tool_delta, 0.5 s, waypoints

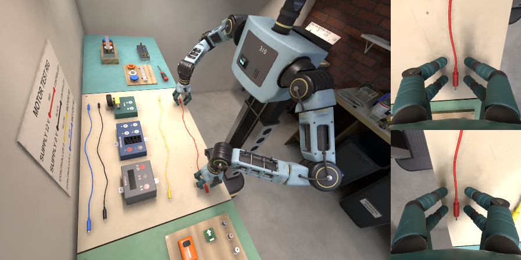R 40 682 829, 1 100 -3, -97 0 -25, 26, tips 19 -21 131, 19 22 131, -19 22 131, -19 -22 131. L 171 681 326, -1 100 4, 97 0 25, 27, tips 19 21 131, 19 -22 131, -19 -22 131, -19 22 131. Base. Camera 703, 14 74 66, 98 -18 0

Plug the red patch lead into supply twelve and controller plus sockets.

R500501507500500500493t500503500i500497500m500497500r500503500 L500501507500500500493t500498500i500503500m500503500r500497500 B500500500
